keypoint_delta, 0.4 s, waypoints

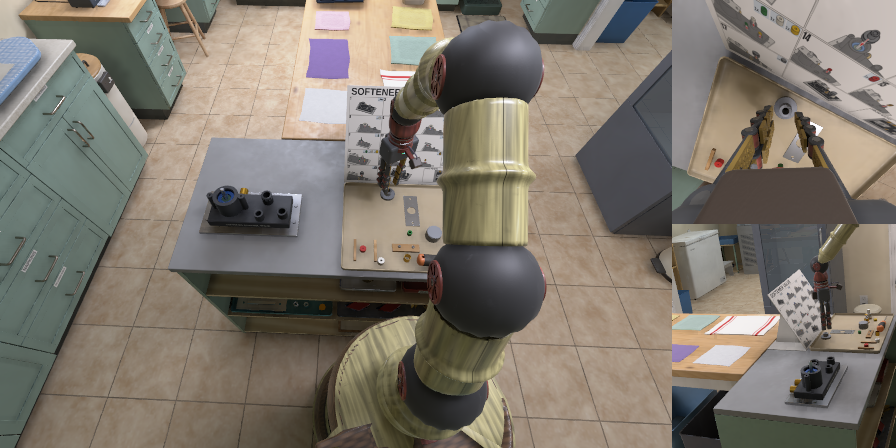R 167 786 624, -1 100 -1, 89 1 46, 35. Camera 862, 0 86 51, 100 0 0

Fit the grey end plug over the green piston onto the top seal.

R504515502503501499502500499
